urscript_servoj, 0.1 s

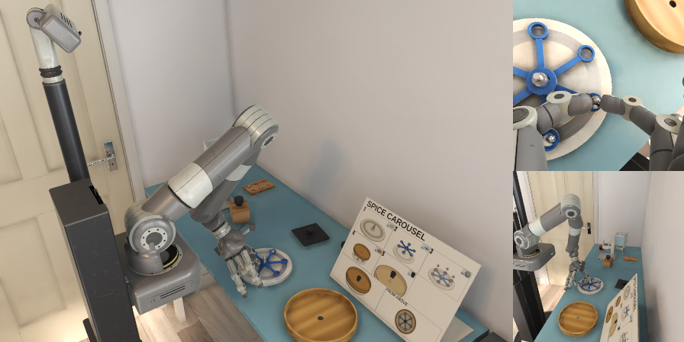R joints 9 54 42 145 101 -86 96, 392 29 37, 36 -50 -78, -61 -77 21, 8, tips 0 -19 158, 30 110 169, 0 12 161, -30 109 169. Torso joints 846. Camera -187 -1024 1073, 44 76 -47, 85 -52 -5
servoj([0.1544, 0.9441, 0.7392, 2.5227, 1.7644, -1.5082, 1.6789])
rq_move(241)
set_thumb([0.000, -0.019, 0.158])
set_index([0.030, 0.110, 0.169])
set_middle([0.000, 0.012, 0.161])
set_ring([-0.030, 0.109, 0.169])
set_torso([0.846])

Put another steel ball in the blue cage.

servoj([0.1507, 0.9473, 0.7375, 2.5204, 1.7646, -1.5085, 1.6807])
rq_move(255)
set_thumb([0.000, -0.018, 0.158])
set_index([0.030, 0.109, 0.168])
set_middle([0.000, 0.010, 0.160])
